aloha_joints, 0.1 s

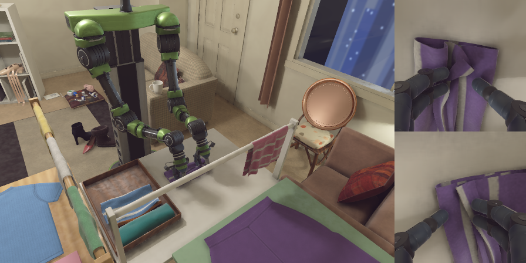R joints -18 23 81 -15 -68 -157, 641 -62 26, -3 0 -100, -100 7 3, 30, tips 0 -24 145, 12 23 146, -12 23 146. L joints -15 18 88 -11 -69 -164, 623 95 27, -3 0 -100, 100 2 -3, 29, tips 0 24 146, 12 -23 147, -12 -23 147. Torso joints 551. Base. Camera 1386 -563 1004, -63 50 -59, 60 80 5
[-0.261, 0.322, 1.530, -0.187, -1.207, -2.856, 0.23, 0.000, 0.024, 0.146, 0.012, -0.023, 0.147, -0.012, -0.023, 0.147, -0.320, 0.398, 1.414, -0.258, -1.192, -2.734, 0.24, 0.000, -0.024, 0.145, 0.012, 0.023, 0.146, -0.012, 0.023, 0.146, 0.551, 0.000, 0.000, 0.000]

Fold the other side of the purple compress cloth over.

[-0.250, 0.378, 1.440, -0.188, -1.146, -2.857, 0.23, 0.000, 0.024, 0.146, 0.012, -0.023, 0.147, -0.012, -0.023, 0.147, -0.304, 0.463, 1.312, -0.255, -1.136, -2.736, 0.24, 0.000, -0.024, 0.145, 0.012, 0.022, 0.146, -0.012, 0.023, 0.146, 0.551, 0.000, 0.000, 0.000]
